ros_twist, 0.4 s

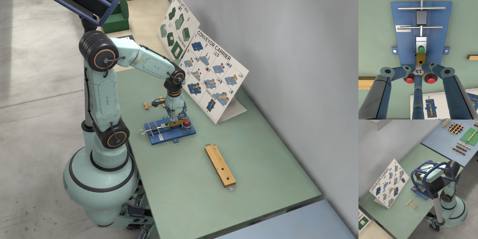R 255 55 78, 2 -1 -100, 50 87 0, 16, tips 0 -15 145, 15 9 146, -14 8 145. Base. Camera -61 -903 1105, 23 66 -72, 94 -33 0

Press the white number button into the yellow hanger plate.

twist: {linear: {x: -0.002, y: 0.009, z: -0.027}, angular: {x: 0.00, y: 0.01, z: -0.01}}
gripper: {position: 0.018}
thumb: {thumb_x: 0.000, thumb_y: -0.003, thumb_z: 0.004}
index: {index_x: 0.000, index_y: 0.000, index_z: 0.000}
middle: {middle_x: 0.000, middle_y: 0.000, middle_z: 0.000}
cmd_vel: {linear: {x: 0.000, y: 0.000}, angular: {z: 0.000}}
